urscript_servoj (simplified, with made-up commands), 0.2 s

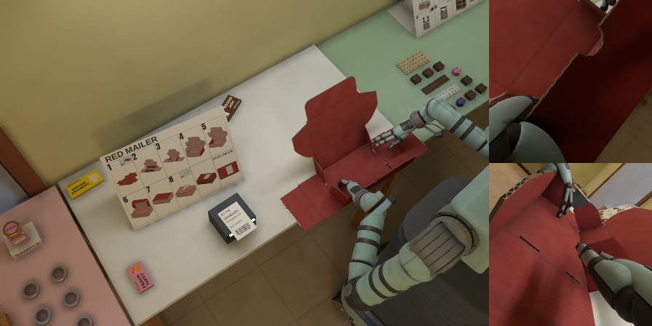R joints 7 18 -3 96 86 -85 -39, 407 -178 787, 9 20 -97, 40 89 23, 24, tips 46 88 62, 23 120 81, 3 129 86. L joints 11 31 -50 117 14 -78 72, 360 93 788, 11 -1 -99, -96 25 -11, 81, tips 14 6 103, 18 -89 104, 3 -91 105. Torso joints 298. Base. Camera 5 855 2404, 38 -31 -87, -66 -76 -1
right: servoj([0.1162, 0.3124, -0.0533, 1.6753, 1.5082, -1.4855, -0.6782])
right: rq_move(178)
right: set_thumb([0.046, 0.088, 0.062])
right: set_index([0.023, 0.120, 0.081])
right: set_middle([0.003, 0.129, 0.086])
left: servoj([0.1959, 0.5376, -0.8813, 2.0417, 0.2469, -1.3629, 1.2480])
left: rq_move(0)
left: set_thumb([0.014, 0.006, 0.103])
left: set_index([0.018, -0.089, 0.104])
left: set_middle([0.003, -0.091, 0.105])
set_torso([0.298])
set_base([0.000, 0.000, 0.0000])

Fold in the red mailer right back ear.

right: servoj([0.1939, 0.2784, -0.1029, 1.5737, 1.4977, -1.4788, -0.7283])
right: rq_move(176)
right: set_index([0.023, 0.121, 0.081])
right: set_middle([0.004, 0.130, 0.085])
left: servoj([0.2039, 0.5335, -0.8802, 2.0248, 0.2818, -1.3714, 1.2409])
left: rq_move(2)
left: set_thumb([0.013, 0.006, 0.103])
left: set_middle([0.004, -0.084, 0.107])
set_base([0.000, 0.000, -0.0001])
